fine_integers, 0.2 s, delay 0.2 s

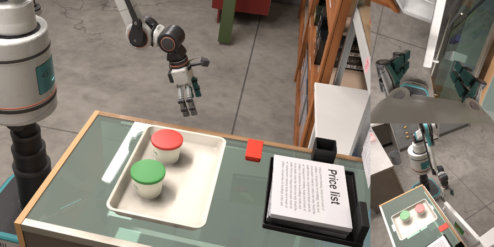R 713 -46 925, 33 2 -94, 9 -100 0, 110. Camera 935 -1333 1771, -15 80 -58, 97 22 5
71333,-4606,92525,-30847,-1329,-5227,10992

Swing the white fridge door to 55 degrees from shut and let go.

71330,-4571,89059,-30850,-1331,-5226,10991
